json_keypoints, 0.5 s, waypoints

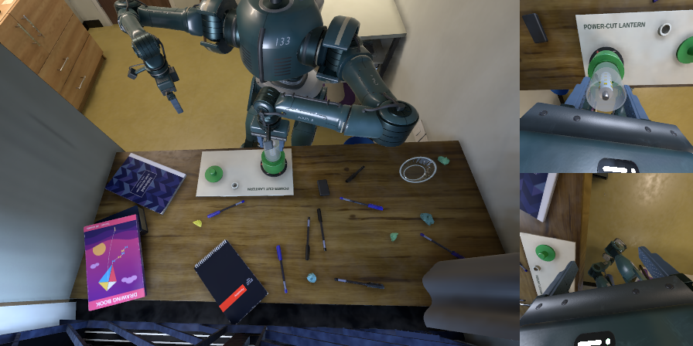R 315 -282 202, 1 0 -100, -65 -76 -1, 110. L 336 114 154, 0 1 -100, 17 -99 -1, 57. Base. Camera 720 321 839, -36 -26 -90, -43 90 -9
{"right": {"points": [314.3, -282.4, 321.5, 357.5, -232.8, 202.0, 272.5, -331.1, 201.1]}, "left": {"points": [336.3, 112.2, 273.7, 342.5, 75.5, 153.2, 329.3, 151.6, 154.1]}, "base": [0.0, 0.0, 0.000]}

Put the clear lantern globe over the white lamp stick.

{"right": {"points": [314.4, -282.4, 321.7, 357.7, -232.6, 202.3, 272.7, -331.0, 201.2]}, "left": {"points": [336.3, 112.4, 260.0, 342.4, 76.9, 139.6, 329.6, 150.5, 140.4]}}
